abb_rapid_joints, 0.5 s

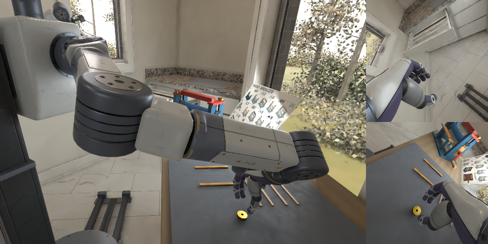R joints 105 128 -114 75 122 -79 -99, 133 -679 897, 0 0 -100, 77 63 0, 37, tips 15 21 124, 24 73 125, 7 73 125, -10 40 66, -21 39 59. L joints 92 73 -56 119 77 -100 51, 471 350 1219, 0 0 -100, -98 -20 0, 42, tips 15 -18 125, 21 -75 125, 4 -76 125, -12 -76 122, -27 -78 109. Torso joints 729. Base. Camera -301 -707 1258, 83 43 -35, 47 -88 4
T_ROB_R: MoveAbsJ [104.6,128.3,-113.8,74.7,122.2,-78.8,-99.0], vmax, fine, tool0;
T_ROB_R: g_MoveTo 37.3;
T_ROB_R: Set_thumb [15.3,20.8,124.4];
T_ROB_R: Set_index [23.7,72.9,125.2];
T_ROB_R: Set_middle [6.7,73.4,125.3];
T_ROB_R: Set_ring [-9.7,40.4,66.2];
T_ROB_R: Set_little [-21.0,38.8,59.4];
T_ROB_L: MoveAbsJ [92.1,73.0,-55.7,119.2,77.0,-100.5,51.3], vmax, fine, tool0;
T_ROB_L: g_MoveTo 42.1;
T_ROB_L: Set_thumb [15.2,-18.4,124.6];
T_ROB_L: Set_index [21.1,-75.2,125.2];
T_ROB_L: Set_middle [4.2,-75.8,125.3];
T_ROB_L: Set_ring [-12.4,-75.9,121.7];
T_ROB_L: Set_little [-27.4,-78.0,108.8];
Set_torso [729.2];
Set_base [0.0,0.0,0.0];

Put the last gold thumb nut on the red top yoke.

T_ROB_R: MoveAbsJ [109.7,125.6,-122.0,69.1,122.0,-80.0,-108.1], vmax, fine, tool0;
T_ROB_R: Set_thumb [15.4,20.7,124.3];
T_ROB_R: Set_index [23.7,72.9,125.1];
T_ROB_R: Set_middle [6.6,73.4,125.2];
T_ROB_R: Set_ring [-9.8,40.5,65.5];
T_ROB_R: Set_little [-20.7,38.8,59.4];
T_ROB_L: MoveAbsJ [92.1,73.1,-55.7,119.2,77.1,-100.4,51.2], vmax, fine, tool0;
T_ROB_L: g_MoveTo 42.3;
T_ROB_L: Set_thumb [15.6,-17.6,124.2];
T_ROB_L: Set_index [20.8,-74.6,125.8];
T_ROB_L: Set_ring [-12.4,-75.7,121.7];
Set_base [0.1,0.0,0.0];
